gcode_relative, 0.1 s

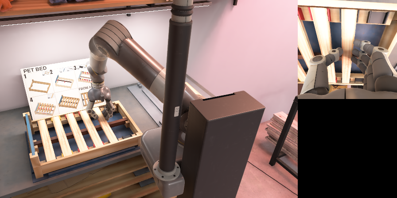R 537 257 91, -1 1 -100, 9 -100 -1, 27, tips 0 -25 176, 30 26 179, 0 25 178, -30 24 178. Base. Camera -590 444 919, 78 -32 -54, -36 -93 3

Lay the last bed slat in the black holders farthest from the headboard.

G91 G1 X-0.3 Y1.1 Z6.0 A0.0 B0.0 C0.0 S26.1
M100 (middle) 0.0 -2.5 0.0
M100 (ring) 0.0 -1.6 -0.1
